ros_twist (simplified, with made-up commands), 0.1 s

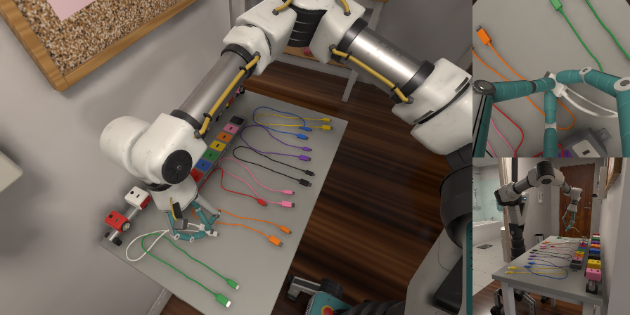R 475 31 111, -23 -8 -97, 92 32 -25, 6, tips 0 -1 197, 13 6 199, -12 6 198. Base. Camera 277 201 681, 32 -53 -79, -88 -47 -4

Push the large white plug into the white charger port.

twist: {linear: {x: 0.059, y: -0.050, z: 0.050}, angular: {x: 0.14, y: -0.58, z: -0.28}}
gripper: {position: 0.000}
thumb: {thumb_x: 0.000, thumb_y: 0.000, thumb_z: 0.000}
index: {index_x: 0.000, index_y: 0.000, index_z: 0.000}
middle: {middle_x: 0.000, middle_y: 0.000, middle_z: 0.000}
cmd_vel: {linear: {x: 0.000, y: 0.000}, angular: {z: 0.00}}
